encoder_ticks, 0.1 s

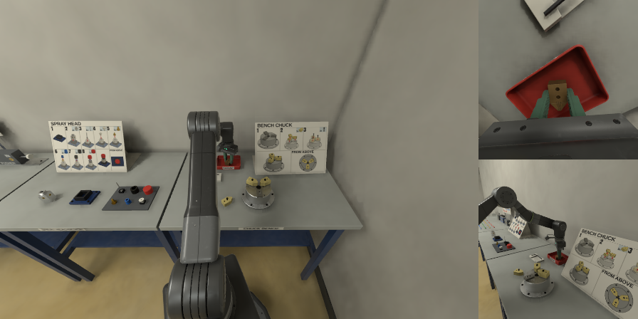R joints 21 66 45 0 69 31, 686 -305 886, 0 0 -100, 78 63 0, 31. Torso joints 489. Base. Camera -88 -36 1543, 72 -32 -62, -40 -92 0
2282,2803,2559,2047,2830,2396,31,489,0,0,2048

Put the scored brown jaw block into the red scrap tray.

2281,2801,2560,2048,2831,2397,42,489,0,0,2048
